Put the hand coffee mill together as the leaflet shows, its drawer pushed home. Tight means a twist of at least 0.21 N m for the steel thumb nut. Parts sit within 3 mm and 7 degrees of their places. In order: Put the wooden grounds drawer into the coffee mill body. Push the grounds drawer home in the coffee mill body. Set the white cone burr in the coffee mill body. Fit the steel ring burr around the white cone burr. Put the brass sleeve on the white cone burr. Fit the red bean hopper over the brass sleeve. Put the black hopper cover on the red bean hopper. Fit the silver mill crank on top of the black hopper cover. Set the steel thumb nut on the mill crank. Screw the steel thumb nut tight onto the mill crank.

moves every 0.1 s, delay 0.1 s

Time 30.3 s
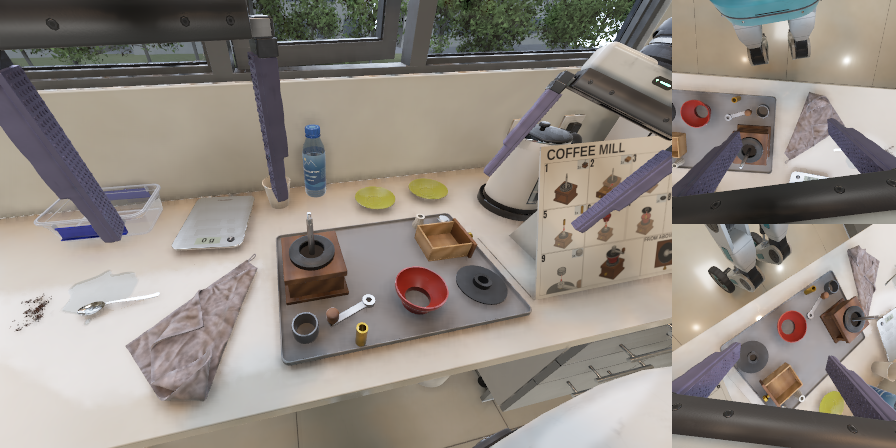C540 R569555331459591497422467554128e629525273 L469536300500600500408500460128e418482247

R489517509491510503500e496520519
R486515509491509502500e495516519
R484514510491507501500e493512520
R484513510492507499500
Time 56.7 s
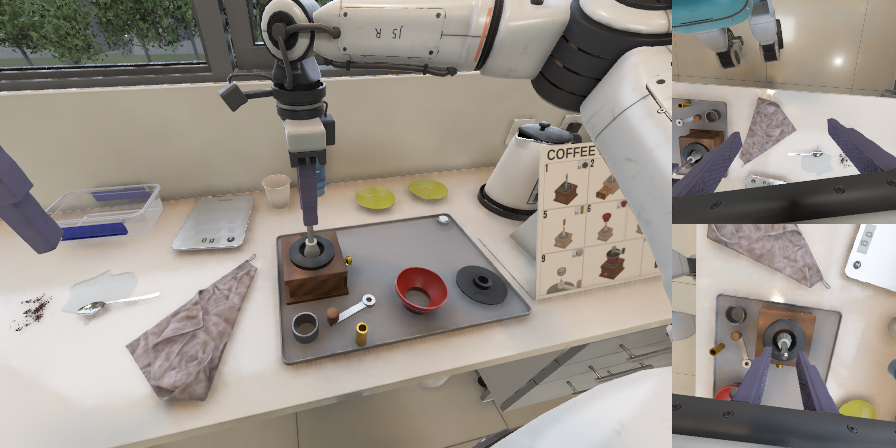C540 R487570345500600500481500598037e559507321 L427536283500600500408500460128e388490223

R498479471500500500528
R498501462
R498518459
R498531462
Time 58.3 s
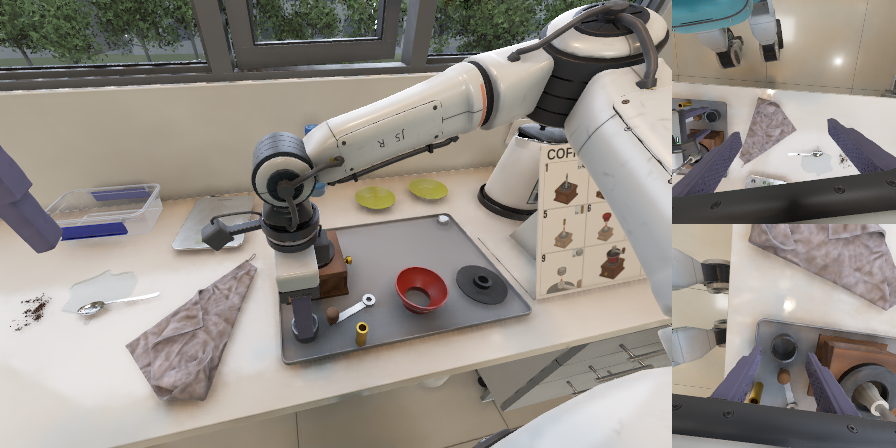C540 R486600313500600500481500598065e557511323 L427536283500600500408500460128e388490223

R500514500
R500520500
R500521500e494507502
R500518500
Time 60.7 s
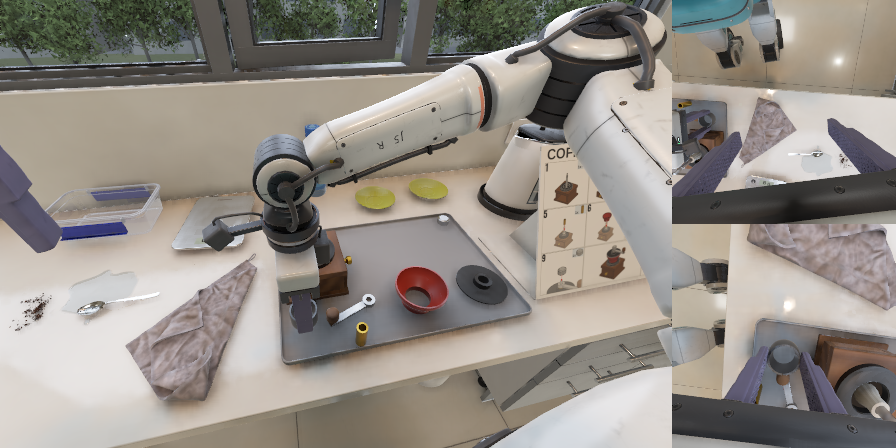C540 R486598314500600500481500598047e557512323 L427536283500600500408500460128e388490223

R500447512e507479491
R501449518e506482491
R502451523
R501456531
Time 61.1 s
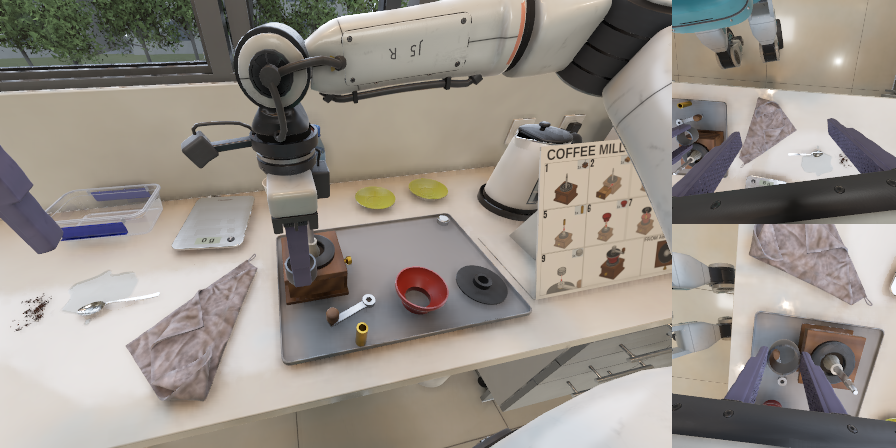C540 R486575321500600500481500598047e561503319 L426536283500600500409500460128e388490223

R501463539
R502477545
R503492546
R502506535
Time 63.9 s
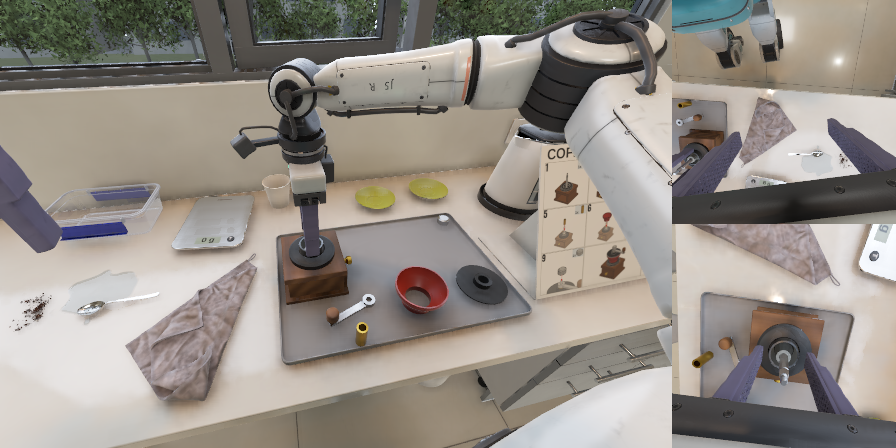C540 R487586346500600500481500598062e559513323 L427536283500600500408500460128e388490223

R501452498500502500500e499478491
R504453494500507500500e502477490
R509465485500516500500e509480491
R514480477500524500478
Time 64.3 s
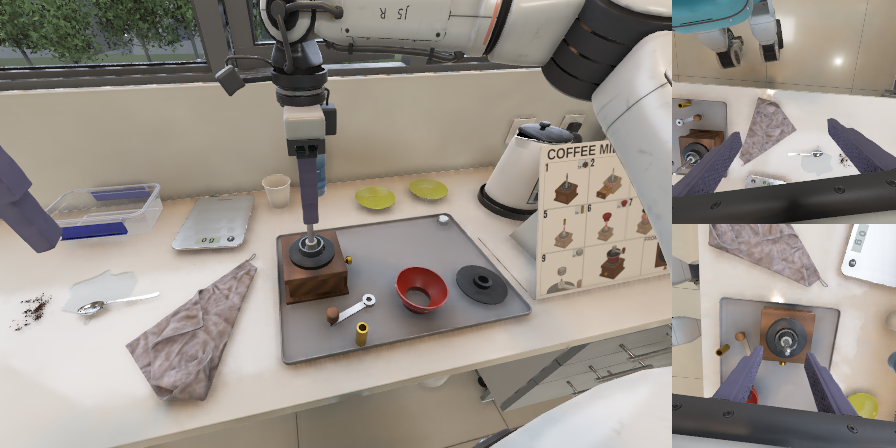C540 R488566344499600500489500599062e559504320 L427536283500600500408500460128e388490223

R518499472499530499500
R519514471499532499500
R518524471500532500500
R518528472500530500500
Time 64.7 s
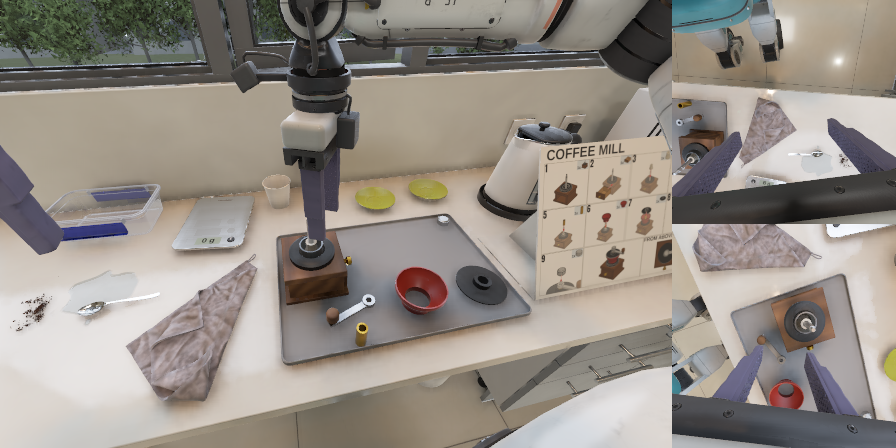C540 R496568332500600500533500594057e568500317 L427536283500600500408500460128e388491223

R517531473499529500500e518500495
R516532475499528500500
R515533476499527500500
R515534476499526500500
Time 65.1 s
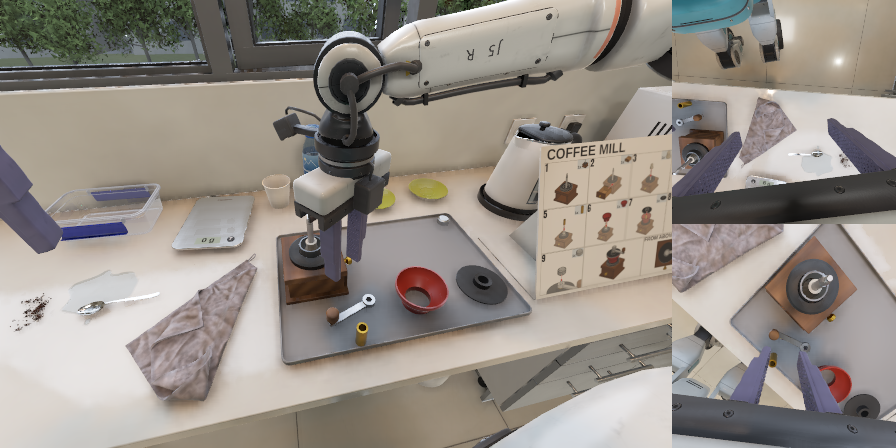C540 R503581320500600500569500572040e576500315 L426536283500600500408500460128e388490223

R515535477500525500500
R513533479500523500500
R510527484500517500500
R507519490500511500500e499502501
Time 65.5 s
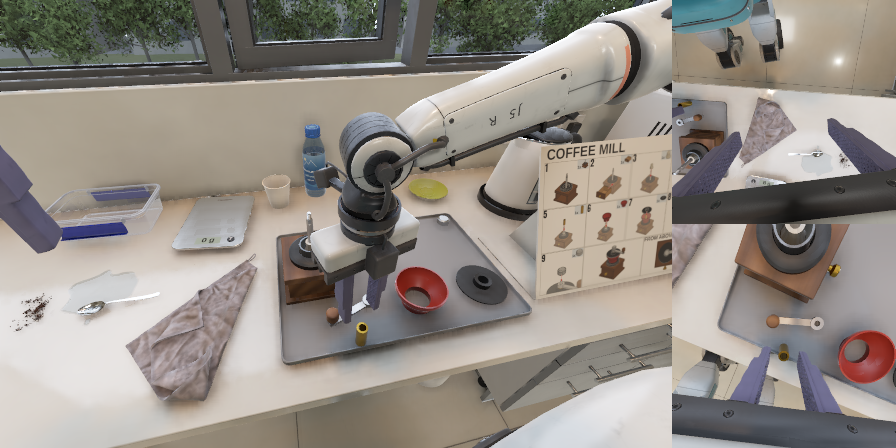C540 R509596311500600500590500543040e580503315 L427536283500600500408500460128e388490223

R503510495500506500500e499499500
hold
hold
hold
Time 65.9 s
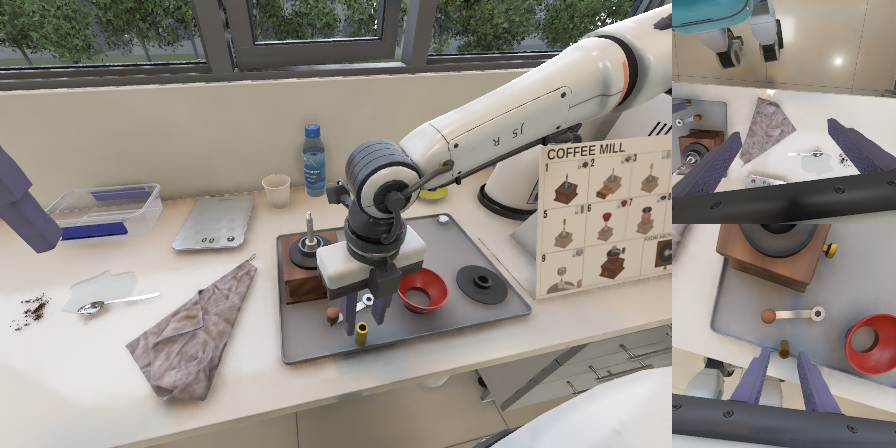C540 R510600309500600500593500536040e579503315 L427536283500600500408500460128e388490223

R500511501
R500521500e496514509
R500523500e498521511
R500519500
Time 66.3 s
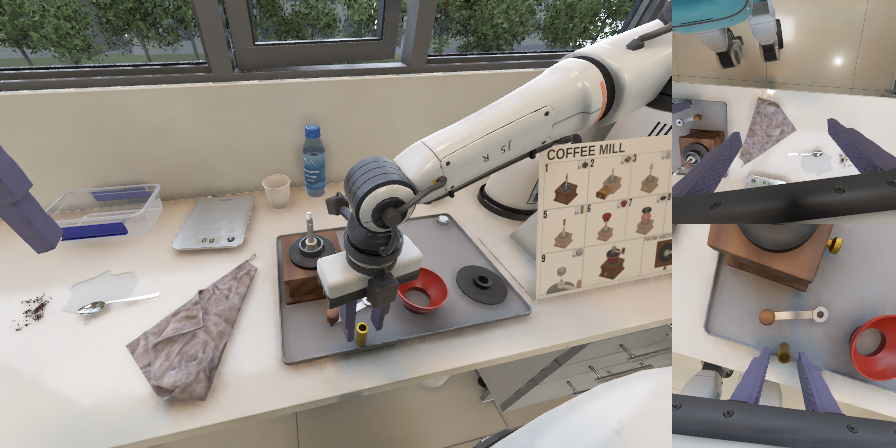C540 R510606309500600500593500536040e578506317 L427536283500600500408500460128e388490223

R500511500
hold
hold
R500500500500500500460
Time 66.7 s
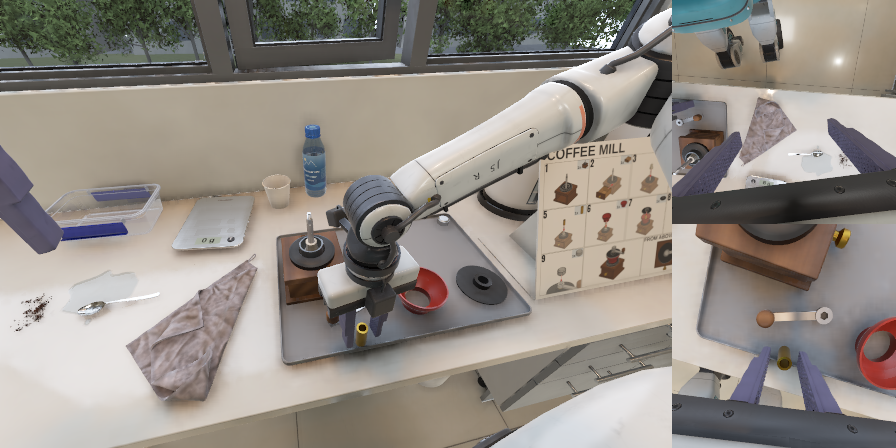C540 R510610309500600500593500536040e577510319 L427536283500600500408500460128e388490223

hold
hold
hold
hold
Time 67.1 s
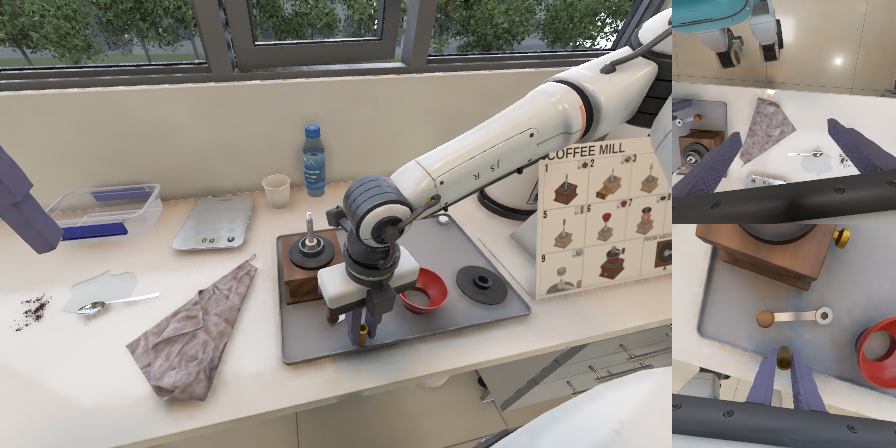C540 R510610309500600500593500536019e577510319 L427536283500600500408500460128e388490223

hold
hold
hold
R500487501
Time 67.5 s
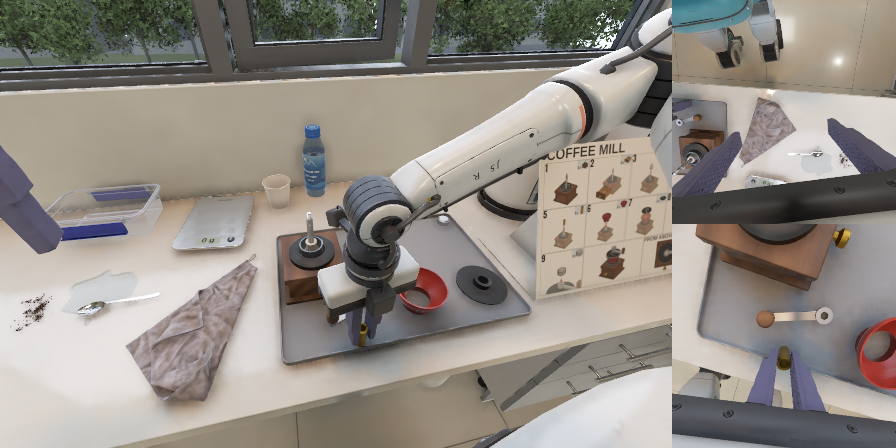C540 R510610309500600500593500536019e577510319 L427536283500600500408500460128e388490223

R499473502
R496460506
R493453512
R488451518e499482491
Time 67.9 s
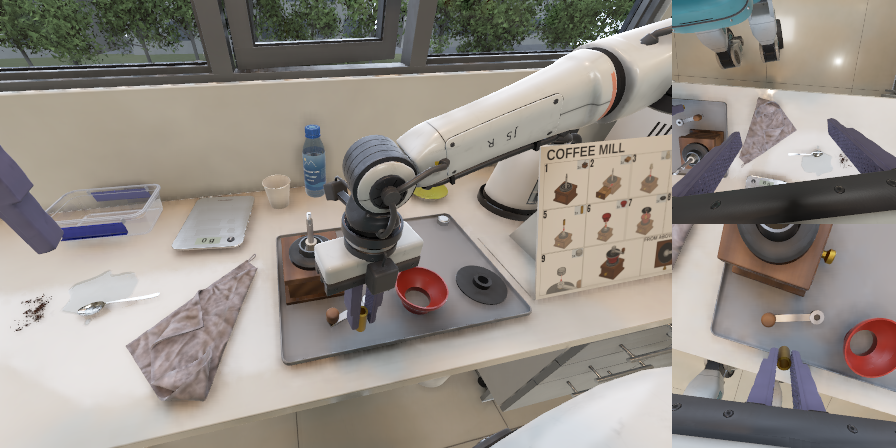C540 R509596311500600501593500536019e580507317 L427536283500600500408500460128e388490223

R485453523e492483494
R482457528e486487497
R480461532e481489499
R478464535
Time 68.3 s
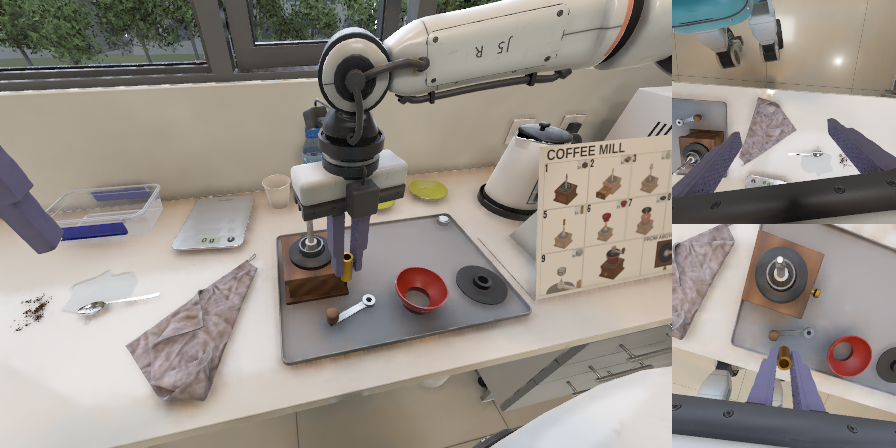C540 R502576322500600500593500536019e577500314 L426536283500600500409500460128e388490223

R476468538
R475474540
R475481540
R480494531
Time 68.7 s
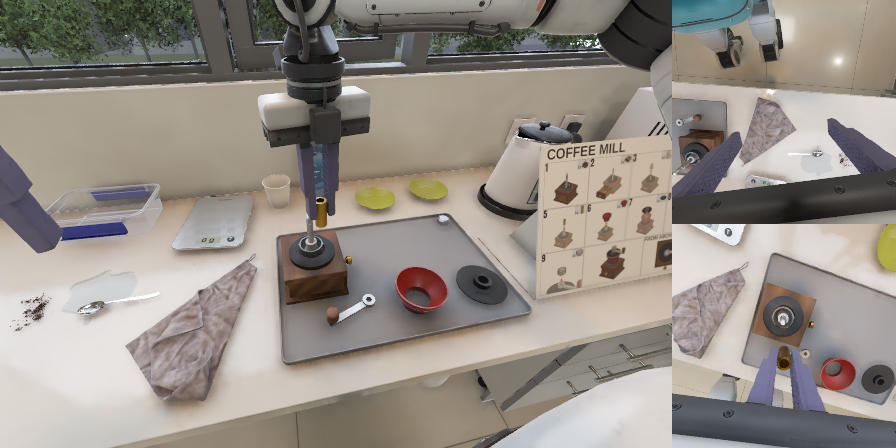C540 R492563338500600499593500536019e565497315 L427536283500600500408500460128e388490223

R487505520
R495506511
R499503504
hold
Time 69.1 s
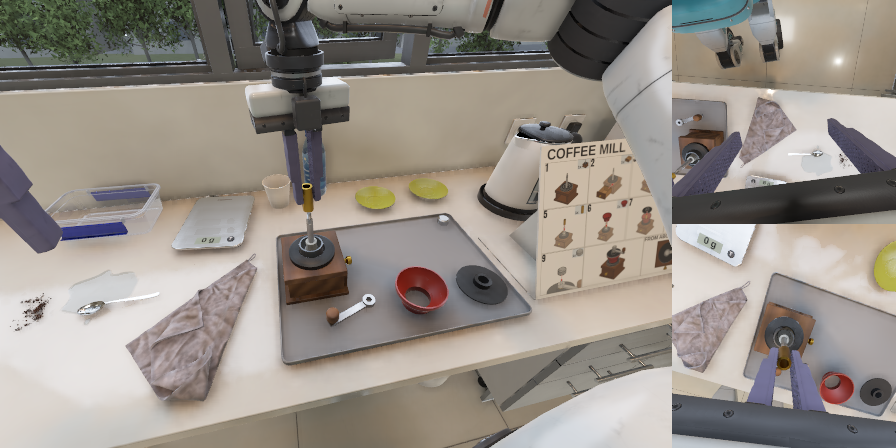C540 R487564346500600500593500536019e557499317 L427536283500600500408500460128e388490223

hold
R500501500
R500503500
R500506500
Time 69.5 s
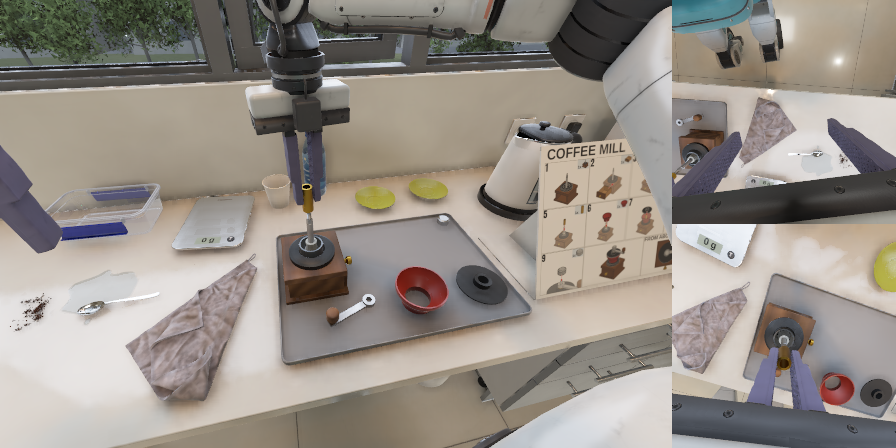C540 R487564346500600500593500536019e557499317 L427536283500600500408500460128e388490223

R500510500
R500518500
R500526500e502507504
R501530500e501507504
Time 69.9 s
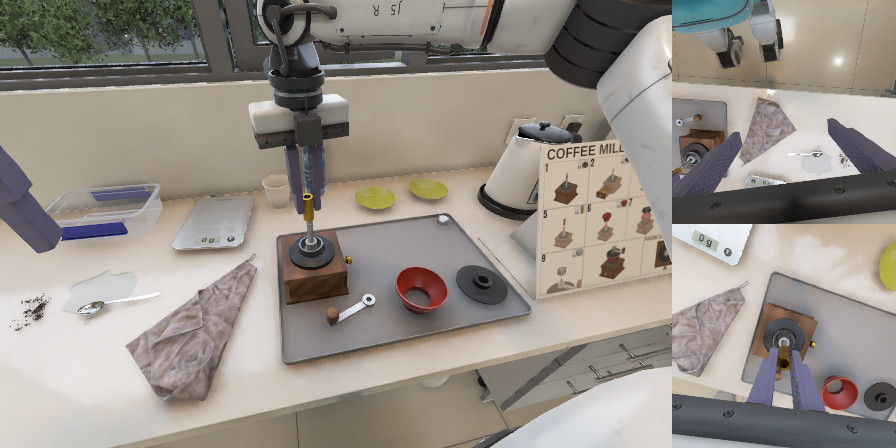C540 R487571346500600500593500536019e557501318 L427536283500600500408500460128e388490223

R500529500
R500523499
R500516499500500500518
R500508500
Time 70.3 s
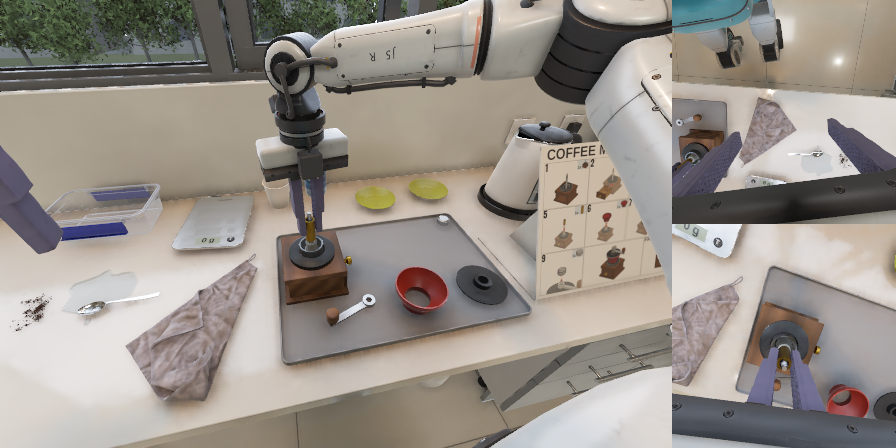C540 R487582346500600500593500536019e557505320 L427536283500600500408500460128e388490223

hold
hold
hold
hold
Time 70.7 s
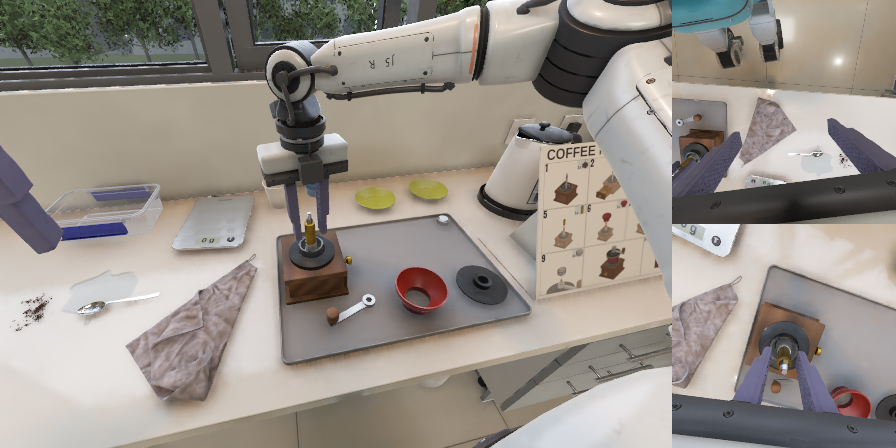C540 R487583346500600500593500536037e557506321 L427536283500600500408500460128e388490223

hold
hold
R500489500
R500476500
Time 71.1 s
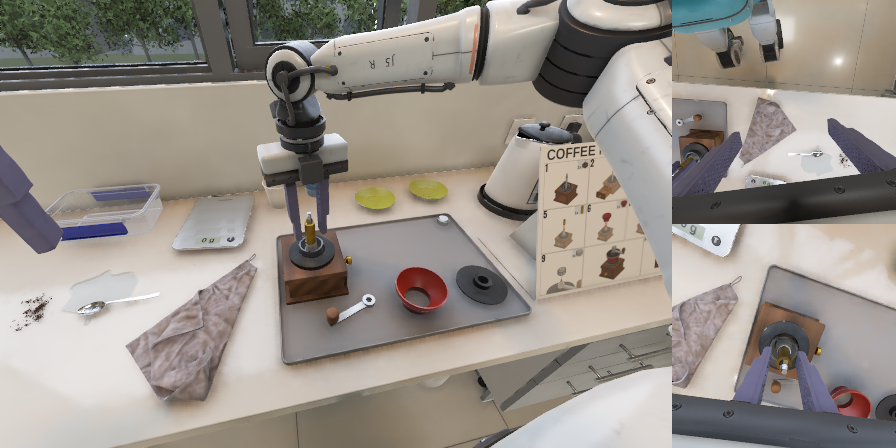C540 R488583346500600500593500536037e558506321 L427536283500600500408500460128e388490223

R500463500
R504457499
R514463495
R527476492500500500540
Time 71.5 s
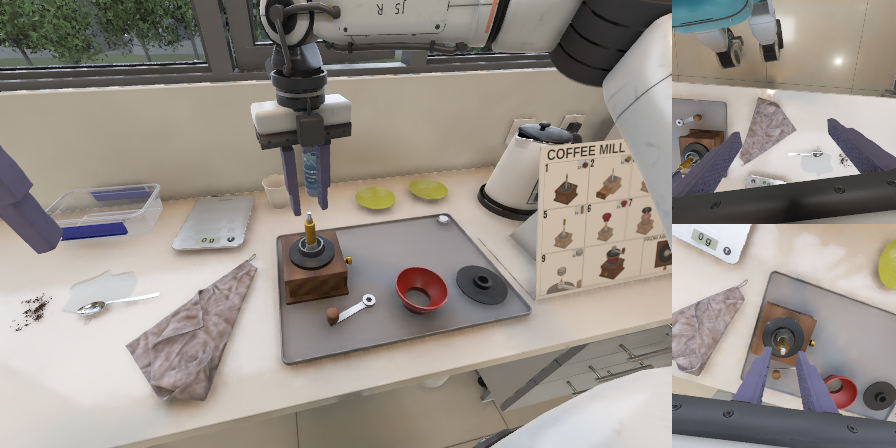C540 R489567345500600500593500536037e558501318 L427536283500600500408500460128e388490223

R537495489499500500540
R543511487499500500540
R544523487500500500540e545509493
R542528488500500499540e542512492
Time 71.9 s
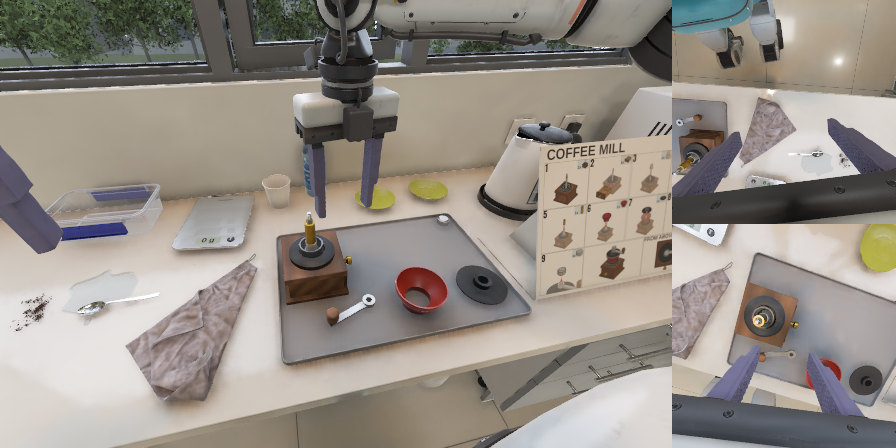C540 R505566340499600500593500536077e574500315 L427536283500600500408500460128e388490223

R540530487499500499540e539516492
R538532488499500500531e538519491
R538534489
R537534489
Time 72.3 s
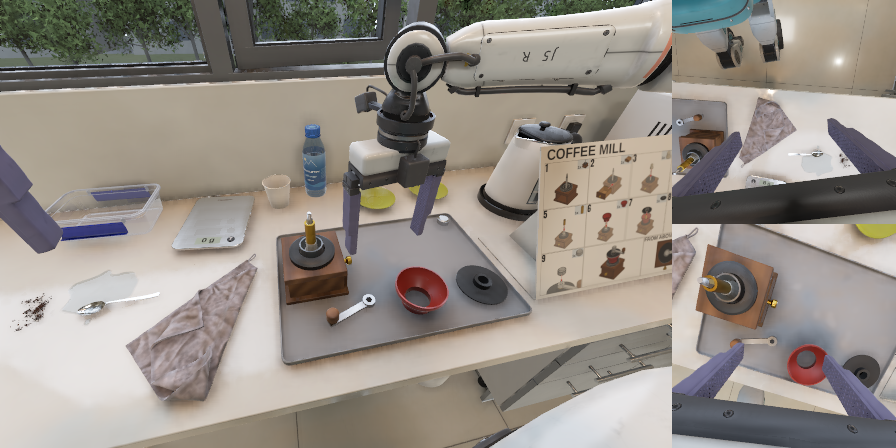C540 R523580335499600500593501536117e592507311 L427536283500600500408500460128e388491223

R535534489
R531533490e528530488
R524527492e521525490
R516519495e512515493
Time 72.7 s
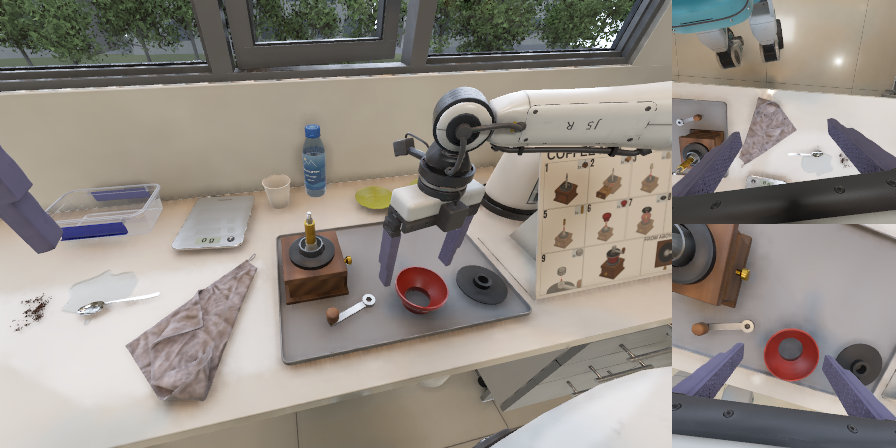C540 R537595330499600500593501536117e607518306 L426536283500600500408500460128e388490223

R508510498
hold
hold
hold
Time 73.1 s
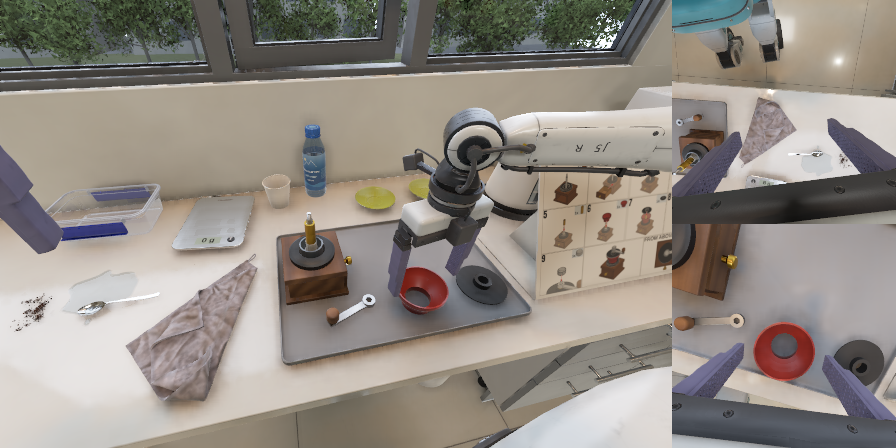C540 R540599329499600500593500536117e610523303 L427536283500600500408500460128e388490223

R500509500
R500517500
R500519500
R500516500e499511503
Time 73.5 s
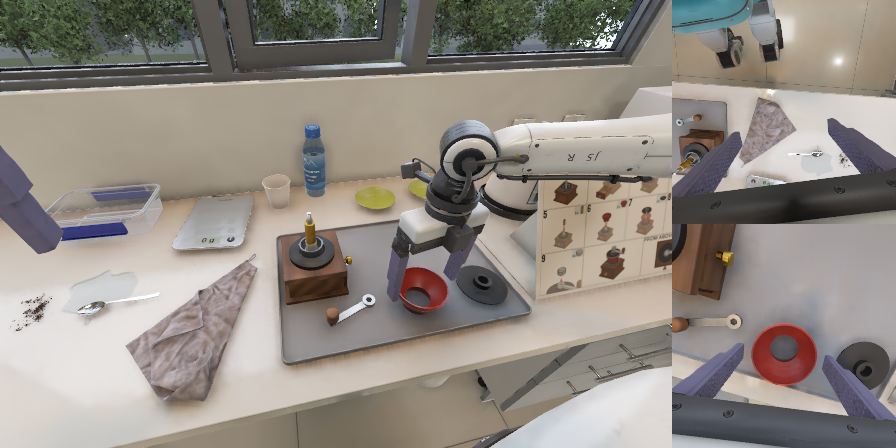C540 R540603329500600500593500536117e610524304 L427536283500600500408500460128e388490223

R500509500
hold
hold
R500500500500500500460
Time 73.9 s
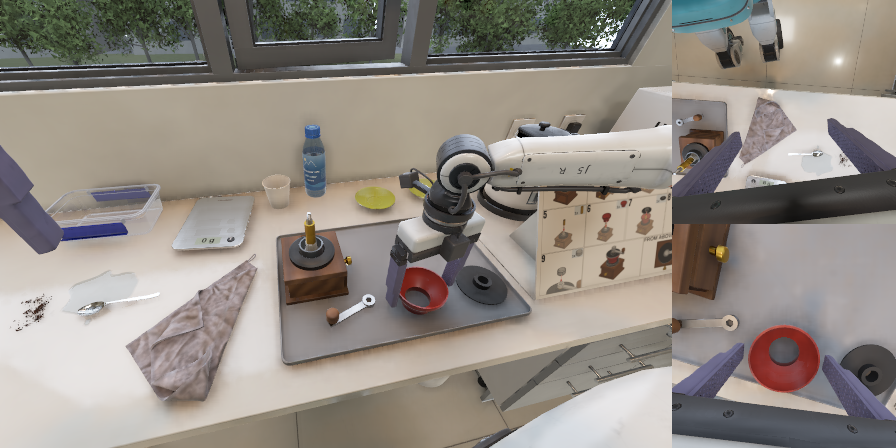C540 R540607329500600500593500536117e610527305 L427536283500600500408500460128e388490223

R500500500500500500460
R500500500500500500460
hold
R500500500500500500460
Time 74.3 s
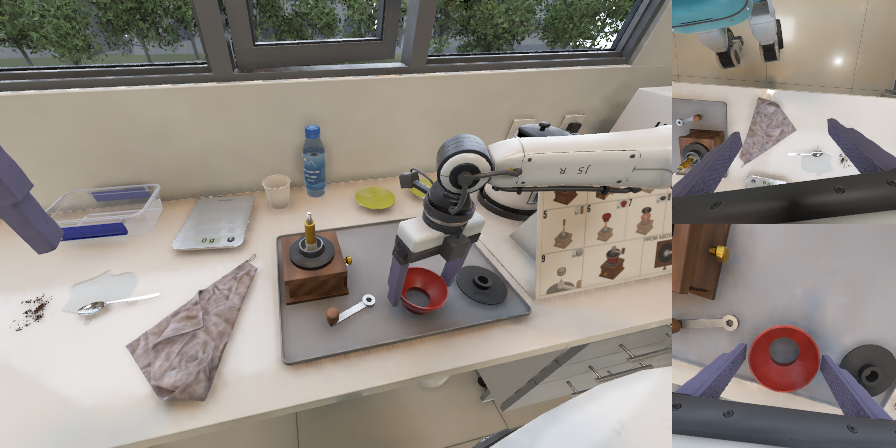C540 R540607329500600500593500536099e610527305 L427536283500600500408500460128e388491223

R500500500500500500490
R500500500500500500490
R500500500500500500490
hold
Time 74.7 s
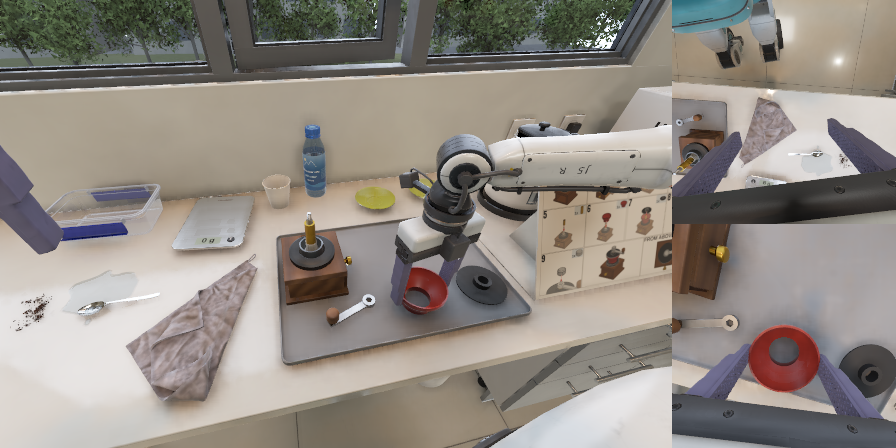C540 R540607329500600500593500536097e610527305 L427536283500600500408500460128e388491223

hold
hold
hold
hold
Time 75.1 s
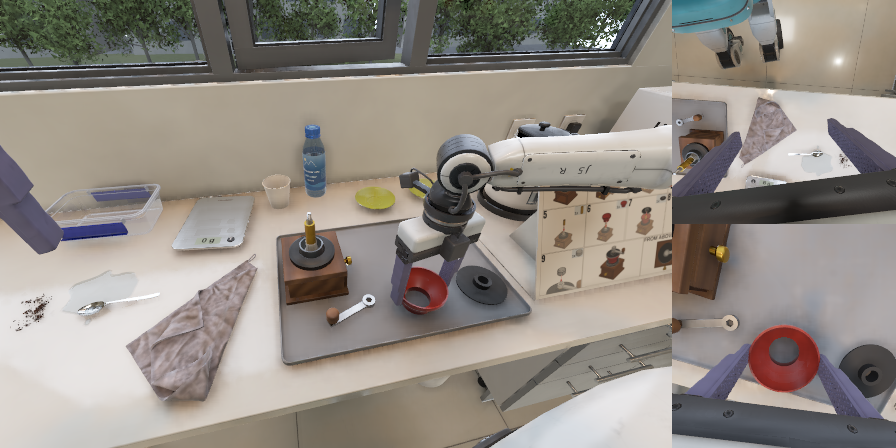C540 R540607329500600500593500536097e610527305 L427536283500600500408500460128e388491223

R498488501
R495474502
R487462504
R477456507
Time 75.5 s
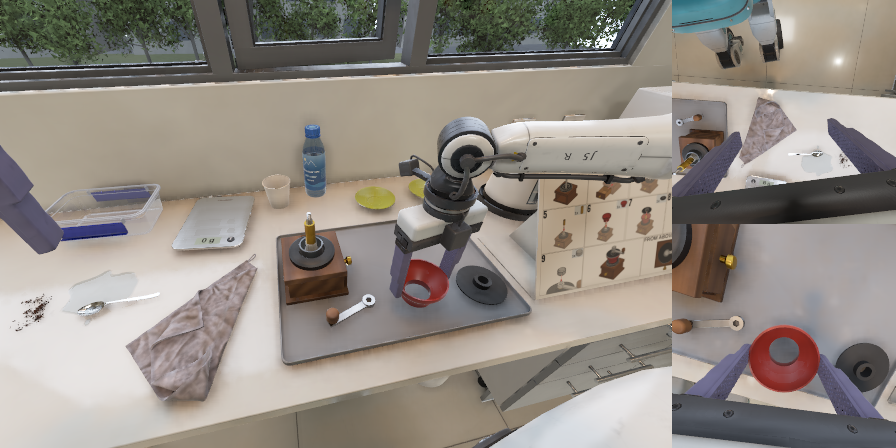C540 R538599330500600500593500536097e610525305 L426536283500600500408500460128e388490223

R470455509e471472515
R466456510
R464458511
R462461511
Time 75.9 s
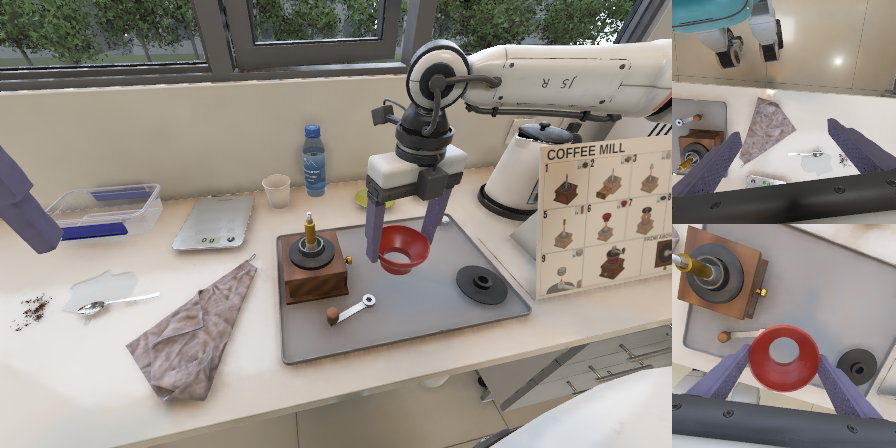C540 R525580334500600500593500536097e599514310 L427536283500600500408500460128e388490223

R461463512
R459464513
R457466514
R456471514e452481503
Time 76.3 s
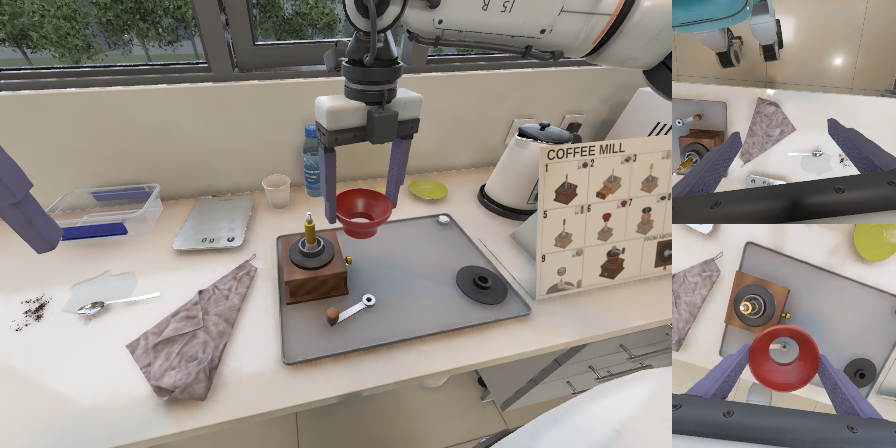C540 R508564339500600499593500536097e581505316 L427536283500600500408500460128e388490223

R456481513
R459491513
R471505509
R486516505
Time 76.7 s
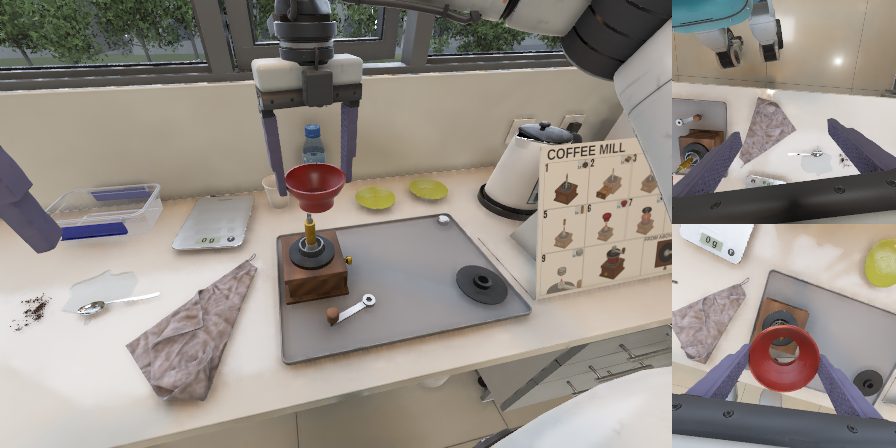C540 R489557345500600499593500537097e560499317 L427536283500600500408500460128e388490223

R496513503
R500505501
hold
hold
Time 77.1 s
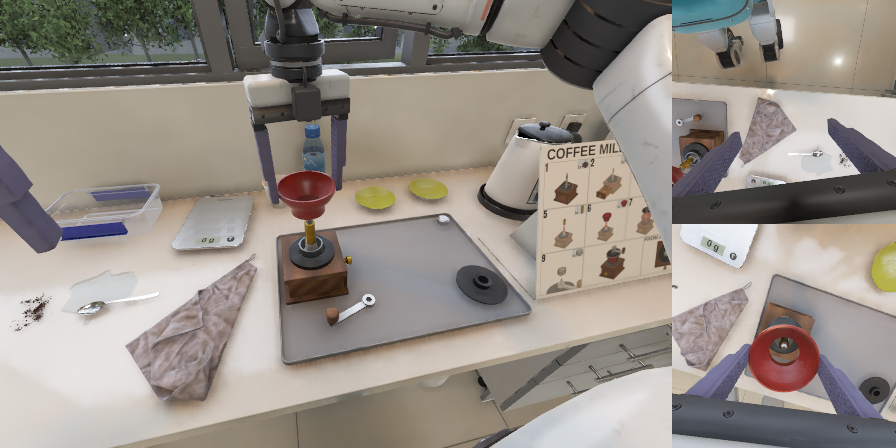C540 R487561346500600500593500536097e557501318 L427536283500600500408500460128e388490223

R500511500
R500524500
R501535500
R501539500
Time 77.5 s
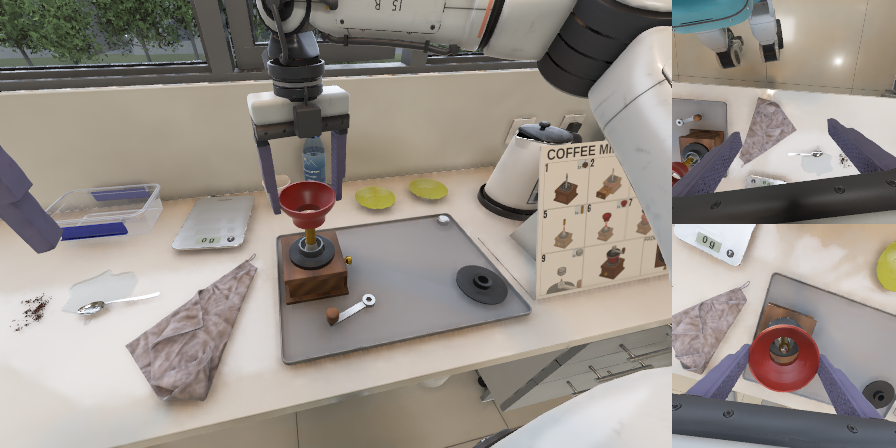C540 R487568346500600500593500536097e558503319 L427536283500600500408500460128e388490223

R500535500
R500527499
R500520500
R500516500500500500517
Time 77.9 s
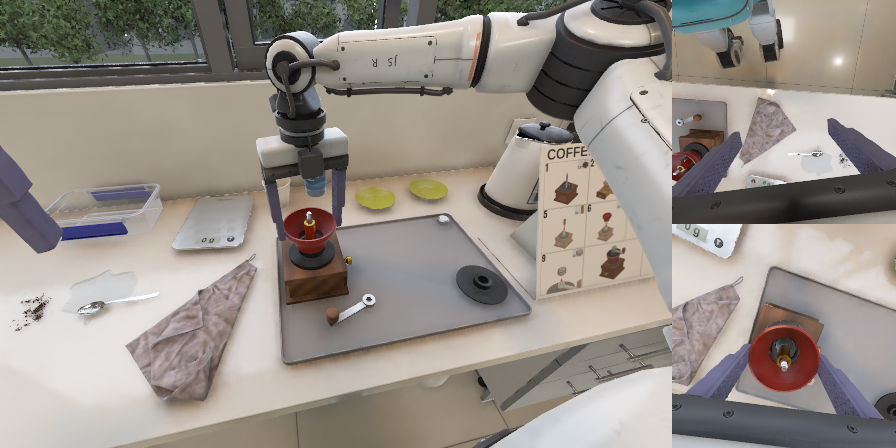C540 R487582346500600500593500536097e559509322 L427536283500600500408500460128e388490223

R500509500
hold
hold
hold
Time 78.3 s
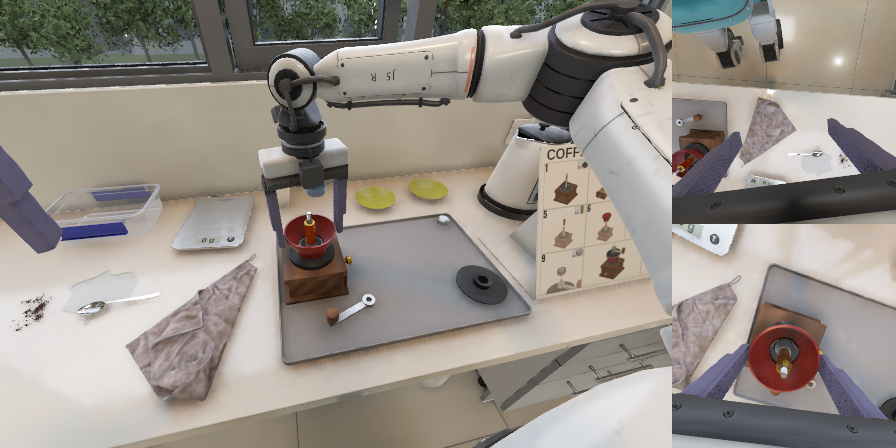C540 R487585346500600500593500536112e559511323 L427536283500600500408500460128e388490223

hold
hold
hold
R501488500
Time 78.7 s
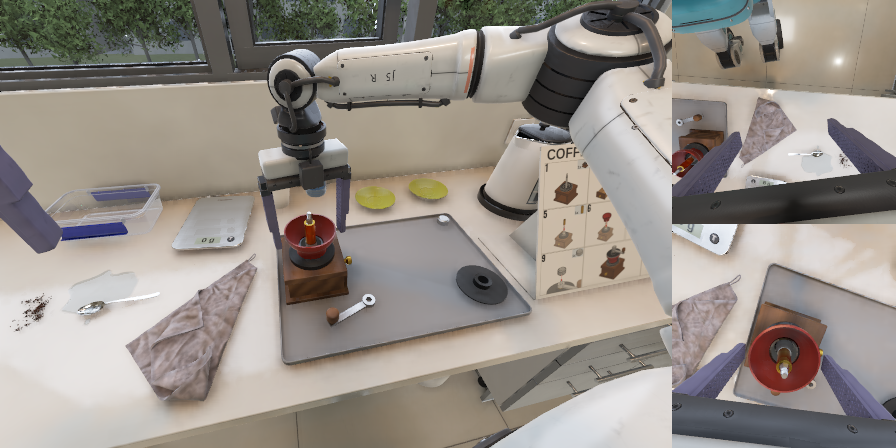C540 R487585346500600500593500536114e559511323 L427536283500600500408500460128e388490223

R503475500500499500500
R510464500500497500500
R518459499500494500500e515482491
R530463498500490500500
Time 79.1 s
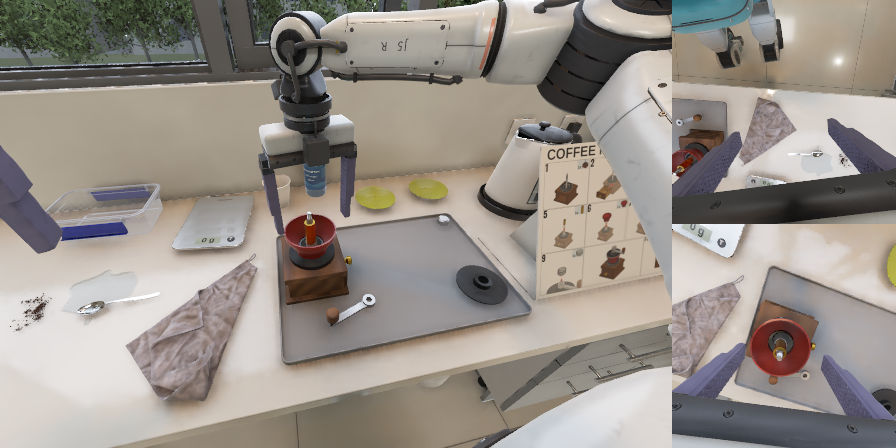C540 R490574346500600500592500539114e561508321 L427536283500600500408500460128e388490223

R541473497500486499460
R548486496500484499460
R551497496500483500460
R552505496499482500460
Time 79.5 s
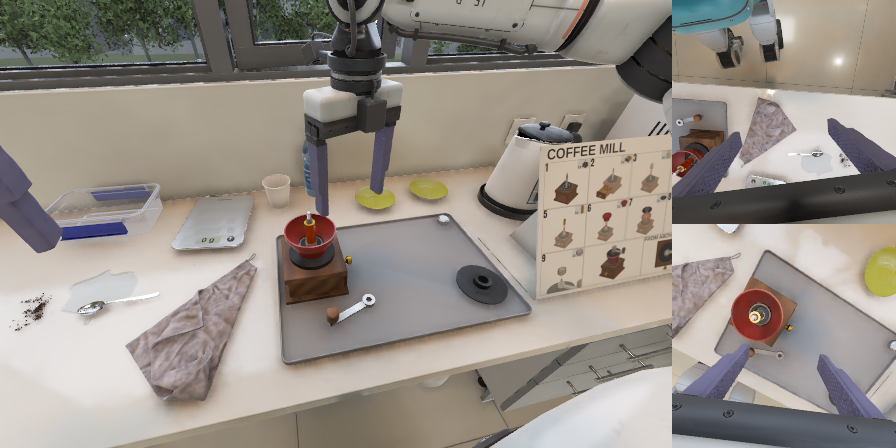C540 R509564344500600501581500558091e576504317 L427536283500600500408500460128e388490223

R552510496499482499474
R550515496499483499500
R549519497500484499500e540519482
R549521497500484499500
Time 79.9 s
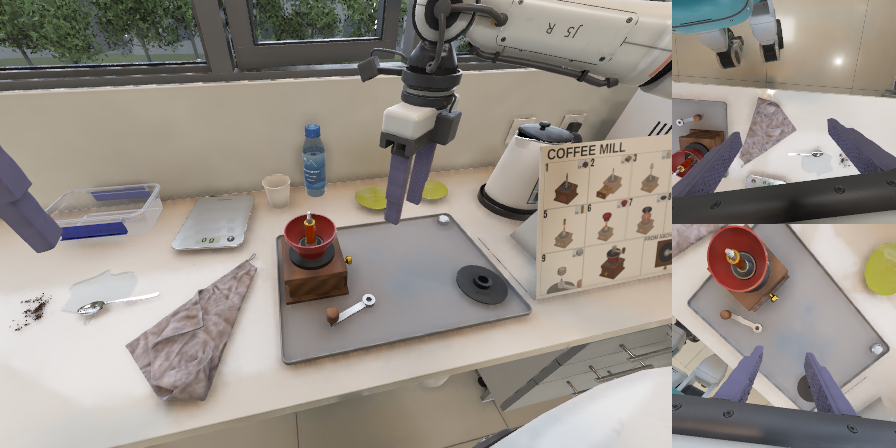C540 R531569342499600500563500578054e596512311 L427536283500600500408500460128e388490223

R547522496500484499500
R546525496499484499500
R546526497499484500500
R545528497500485500500
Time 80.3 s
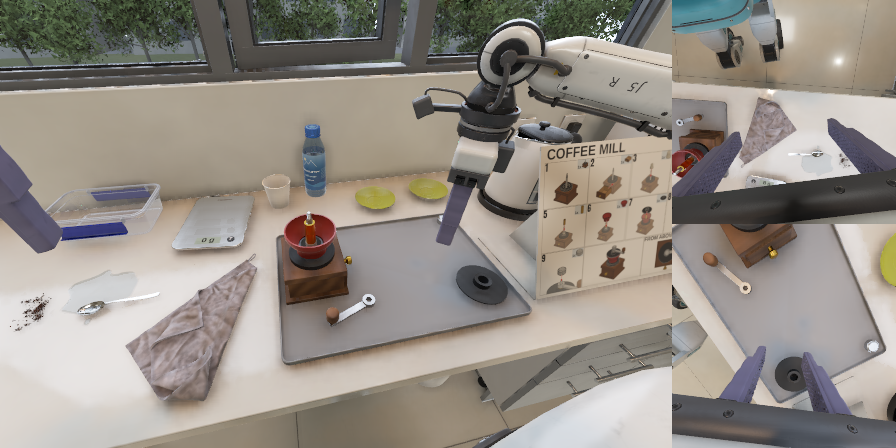C540 R551579341500600500542500591054e612523302 L427536283500600500408500460128e388490223

R543529496500486499500
R540531497500486499500
R536531497500487499500
R526527498500491499500
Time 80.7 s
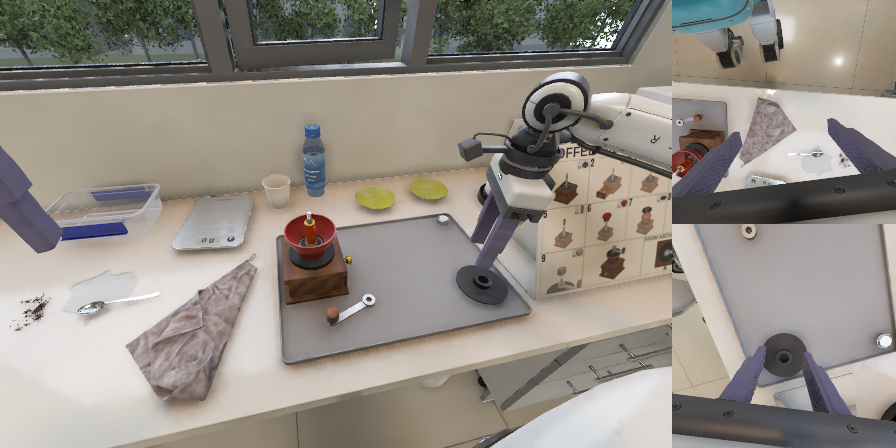C540 R570592339500600500522500598054e623535289 L427536283500600500408500460128e388490223

R515520499500495500500
R507511500
hold
hold
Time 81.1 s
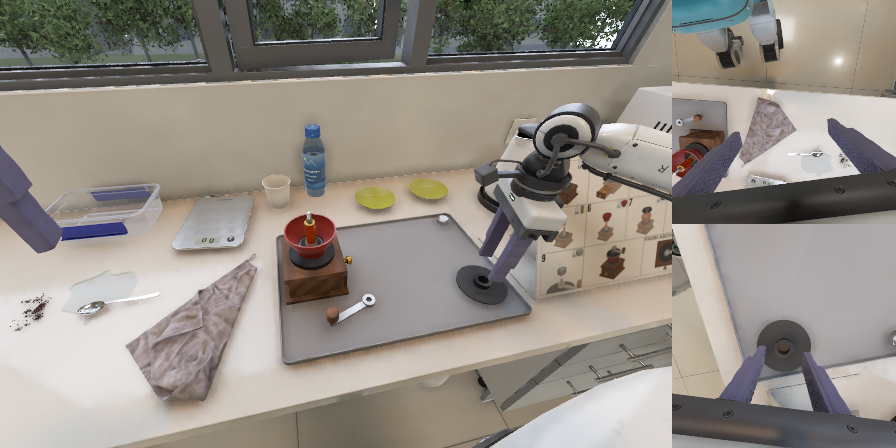C540 R576600339499600500515500599054e626539283 L426536283500600500408500460128e388490223

R500500500
R500501500
R500507500
R500515500
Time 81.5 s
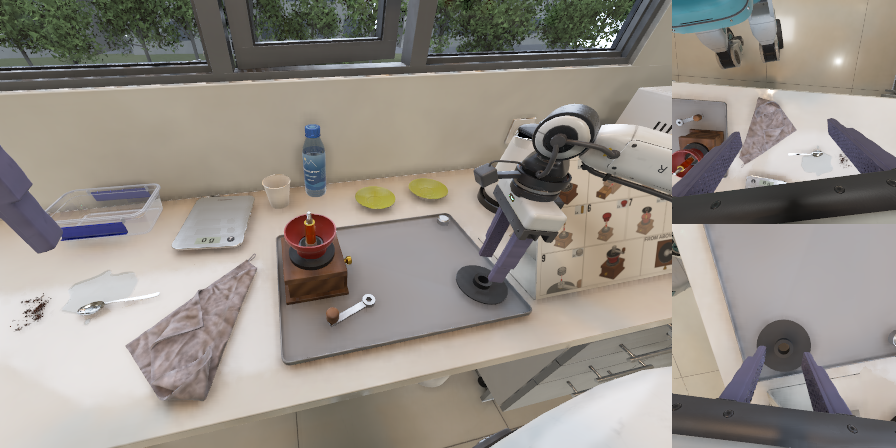C540 R576600339500600500515500599054e626539283 L427536283500600500408500460128e388490223

R500521500
R500523499
R500520499
R500515500
